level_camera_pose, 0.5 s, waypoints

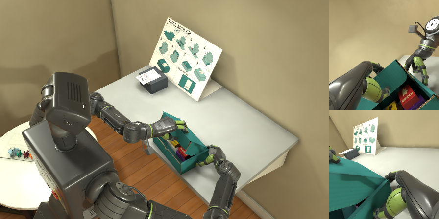R 154 1207 928, -64 66 38, 52 1 86, 75, tips 15 2 124, 24 93 125, 6 92 125, -9 40 66, -22 39 59. L 45 1099 956, 50 82 27, -75 57 -33, 36, tips 15 -33 123, 24 -85 126, 6 -83 125, -10 -41 62, -21 -40 57. Base. Camera 2047, -1 70 71, 100 1 0
R538802482436566538552501586075t500500500i500500500m500500500r500500500l500500500 L511775489550582527425557467036t500500500i500500500m500500500r500500500l500500500 B500500500

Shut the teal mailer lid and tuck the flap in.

R538802482435566538552501586075i500498501 L507786486572557540445582481022t501497499i500501499m500502500
